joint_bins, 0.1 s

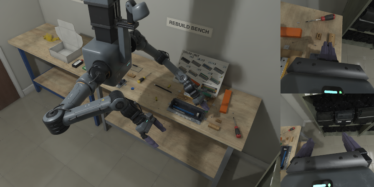R joints 48 90 -34 136 -63 -24 -50, 484 -380 423, 77 0 -64, 0 -100 0, 94. L joints 28 38 -47 90 -14 -41 -118, 645 220 119, 76 -11 -65, -15 -99 0, 4. Torso joints 579. Base. Camera 690 -1013 1316, -32 67 -67, 91 42 -2

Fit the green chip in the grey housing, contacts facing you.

128 128 128 128 128 128 128 255 122 131 123 134 138 127 125 1 128 128 128 128
